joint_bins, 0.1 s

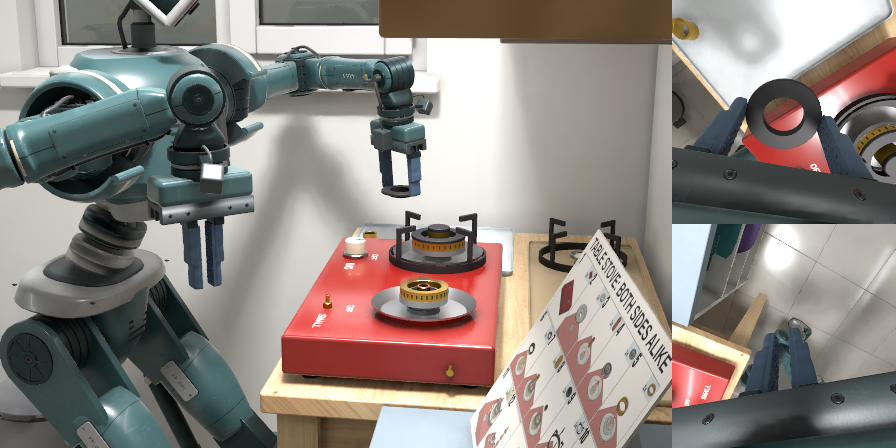R joints 89 89 -70 120 -81 106 -107, 328 -402 238, 1 0 -100, -65 -76 0, 12. L joints 84 90 -78 127 -92 95 -90, 330 395 171, 5 9 -100, 80 -59 -1, 73. Torso joints 327. Base. Camera 856 -1412 602, -33 91 -26, 94 34 -1

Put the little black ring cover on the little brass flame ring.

128 128 128 128 128 128 128 28 129 108 131 126 129 134 146 157 128 128 128 128
